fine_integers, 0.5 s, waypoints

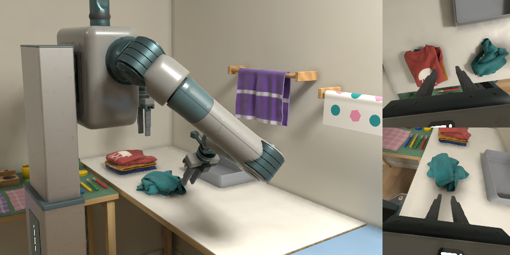R 426 71 84, 0 64 -77, 100 0 0, 30. L 451 490 202, 0 -1 -100, 0 -100 1, 60. Base. Camera -459 -1278 631, 54 82 -20, 83 -55 1
42557,7126,8365,-18226,-18129,-6610,3036,45094,48965,20210,31340,-72,70,6022,0,0,0

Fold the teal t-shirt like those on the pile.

43033,10121,8634,-18230,-18132,-6608,2736,45095,48976,20201,31347,-71,69,6022,0,-8,2
